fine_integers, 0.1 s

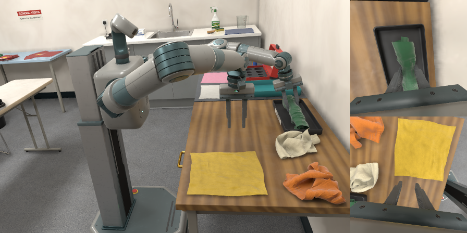R 557 -205 957, 0 0 -100, -100 0 0, 45. L 861 153 862, 26 0 -96, 96 -1 26, 37. Base. Camera 498 -1268 1497, -16 89 -42, 99 13 -9
55681,-20532,95701,22234,-22166,-60,4503,86088,15307,86214,20843,20727,2807,3691,0,0,0

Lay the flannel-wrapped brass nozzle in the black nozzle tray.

55656,-20545,95717,22237,-22168,-73,4503,85820,15269,85241,21013,20909,2467,2745,5,-1,0
